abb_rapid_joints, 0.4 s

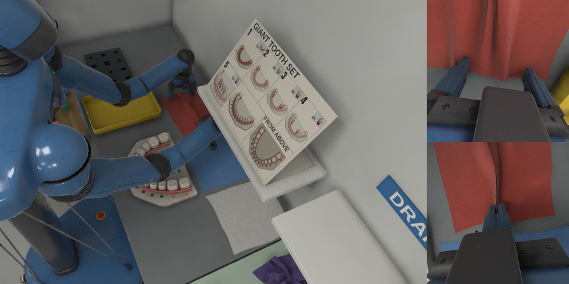R joints -25 40 50 33 -76 -71, 602 154 20, -1 57 -82, 100 2 0, 4. L joints 16 31 72 -1 -106 -105, 581 365 17, -5 0 -100, -100 -2 5, 93. Torso joints 613. Base. Camera 163 -695 1252, 30 50 -81, 92 -38 10
T_ROB_R: MoveAbsJ [-24.7,39.8,49.6,32.8,-76.3,-70.7], vmax, fine, tool0;
T_ROB_R: g_MoveTo 3.8;
T_ROB_L: MoveAbsJ [16.2,31.0,71.8,-1.0,-105.8,-105.4], vmax, fine, tool0;
T_ROB_L: g_MoveTo 93.3;
Set_torso [612.6];
Set_base [0.0,0.0,0.0];

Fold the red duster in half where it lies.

T_ROB_R: MoveAbsJ [-24.7,40.1,48.8,32.8,-76.0,-70.8], vmax, fine, tool0;
T_ROB_R: g_MoveTo 5.9;
T_ROB_L: MoveAbsJ [16.0,31.8,70.1,-1.1,-105.2,-105.2], vmax, fine, tool0;
T_ROB_L: g_MoveTo 93.9;
Set_base [0.2,0.1,0.0];
